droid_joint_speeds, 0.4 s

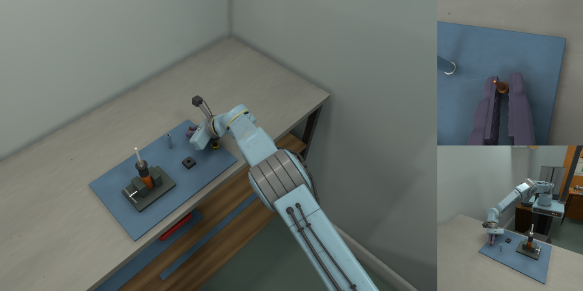R joints 12 72 -24 55 82 55 63, 840 -200 31, 76 30 -57, 36 -93 -1, 9. Torso joints 524. Base. Camera 268 225 825, 46 -43 -78, -70 -71 -2

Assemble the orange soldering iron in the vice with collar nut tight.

[-0.02, -0.05, -0.06, 0.01, -0.02, 0.04, 0.04, 1.00, 0.000, 0.000, 0.000, 0.000]
